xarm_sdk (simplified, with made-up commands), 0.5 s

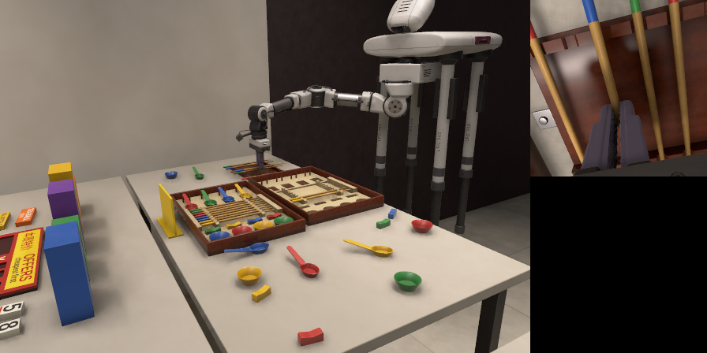R 804 -267 43, -1 0 -100, -19 -98 0, 6. Base. Camera 1748 1029 492, -57 -77 -30, -79 61 -4
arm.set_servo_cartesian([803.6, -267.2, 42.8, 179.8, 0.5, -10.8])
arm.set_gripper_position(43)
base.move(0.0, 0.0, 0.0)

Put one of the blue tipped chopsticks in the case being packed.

arm.set_servo_cartesian([815.0, -154.0, 77.2, 179.8, 0.3, -11.1])
arm.set_gripper_position(0)
